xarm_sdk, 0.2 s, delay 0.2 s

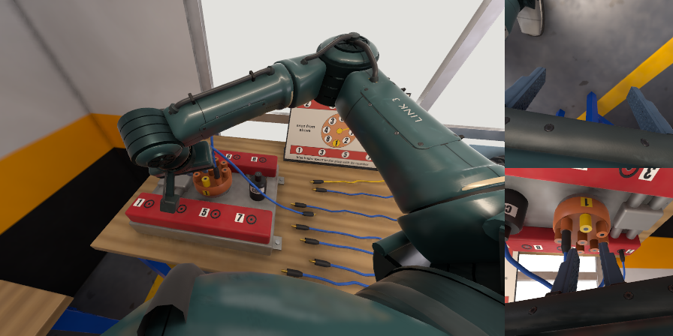R 443 -2 1026, 55 -16 -82, 15 98 -9, 27. L 54 376 425, -1 -2 -100, 1 100 -2, 110. Base. Head -20 43. Camera 107 -28 1319, 69 -25 -68, -34 -94 0
right.set_servo_cartesian([443.3, -2.4, 1025.6, -173.8, 34.5, 174.7])
right.set_gripper_position(211)
left.set_servo_cartesian([53.5, 375.8, 424.8, -179.1, -0.4, 179.5])
left.set_gripper_position(850)
base.move(0.0, 0.0, 0.0)
head.move(-20.0, 43.0)

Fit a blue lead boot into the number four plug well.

right.set_servo_cartesian([384.2, -77.3, 1025.5, -169.9, 16.1, 198.8])
right.set_gripper_position(235)
base.move(-0.2, 0.0, 0.0)
